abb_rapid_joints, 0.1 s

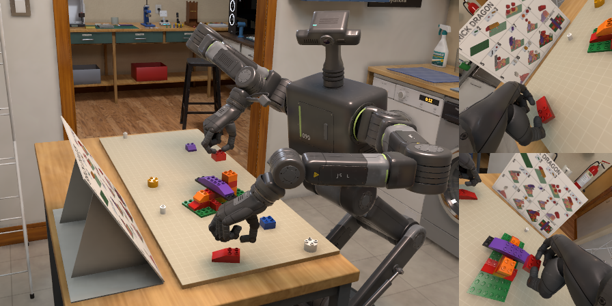R joints 136 24 -106 121 -98 80 -79, 442 -43 142, 0 -1 -100, 100 -9 0, 7, tips 18 31 107, 18 63 108, 6 44 66, -10 42 58, -22 41 53. L joints 107 56 -96 89 96 -53 -3, 600 262 56, 0 1 -100, -81 58 0, 14, tips 17 -26 106, 17 -67 108, 7 -43 74, -10 -40 66, -21 -39 59. Torso joints 179. Base. Camera 1183 1043 642, -55 -76 -35, -82 57 4
T_ROB_R: MoveAbsJ [136.3,24.5,-105.6,121.1,-97.9,80.2,-78.8], vmax, fine, tool0;
T_ROB_R: g_MoveTo 7.3;
T_ROB_R: Set_thumb [17.5,31.5,106.5];
T_ROB_R: Set_index [17.9,63.2,107.8];
T_ROB_R: Set_middle [6.2,44.4,65.6];
T_ROB_R: Set_ring [-10.3,41.7,58.5];
T_ROB_R: Set_little [-21.6,41.2,52.8];
T_ROB_L: MoveAbsJ [107.0,55.5,-96.4,89.1,95.6,-52.9,-3.2], vmax, fine, tool0;
T_ROB_L: g_MoveTo 14.1;
T_ROB_L: Set_thumb [17.3,-26.1,106.4];
T_ROB_L: Set_index [17.3,-67.1,108.1];
T_ROB_L: Set_middle [6.5,-43.2,74.0];
T_ROB_L: Set_ring [-9.7,-40.1,65.7];
T_ROB_L: Set_little [-21.4,-38.8,59.2];
Set_torso [178.9];
Set_base [0.0,0.0,0.0];

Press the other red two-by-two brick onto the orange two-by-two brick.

T_ROB_R: MoveAbsJ [134.5,20.0,-104.2,120.5,-99.7,77.7,-79.6], vmax, fine, tool0;
T_ROB_R: g_MoveTo 0.0;
T_ROB_R: Set_thumb [17.6,35.3,105.0];
T_ROB_R: Set_index [18.7,59.3,106.0];
T_ROB_R: Set_middle [6.3,44.4,65.5];
T_ROB_R: Set_ring [-10.3,42.7,57.5];
T_ROB_R: Set_little [-21.1,41.2,52.7];
T_ROB_L: MoveAbsJ [107.0,55.5,-96.4,89.0,95.6,-52.8,-3.1], vmax, fine, tool0;
T_ROB_L: g_MoveTo 14.2;
T_ROB_L: Set_thumb [16.6,-26.4,105.9];
T_ROB_L: Set_index [17.3,-67.0,108.1];
T_ROB_L: Set_middle [6.5,-43.3,74.1];
T_ROB_L: Set_ring [-9.7,-40.2,65.5];
T_ROB_L: Set_little [-21.2,-38.8,59.2];
